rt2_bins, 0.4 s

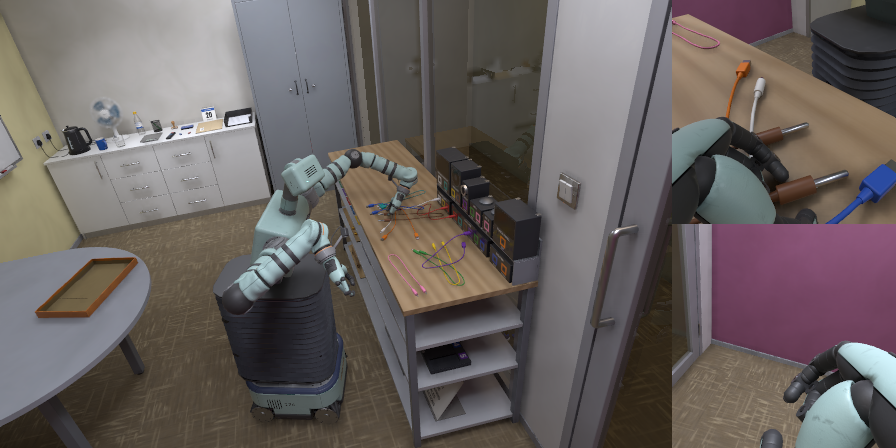R 426 -478 243, 52 6 -85, 10 -99 0, 15, tips 14 20 90, 14 59 92, 6 36 62. L 488 393 12, -58 12 -80, 0 99 15, 15, tips 14 -20 101, 14 -58 96, 5 -37 59. Base. Camera 595 -1431 1013, -17 85 -49, 98 12 -13

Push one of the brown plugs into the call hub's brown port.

0 128 128 128 128 128 128 206 128 128 128 128 128 128 128 128 128 127 126 128 123 129 128 163 128 121 120 128 135 126 128 128 128 128 128 128
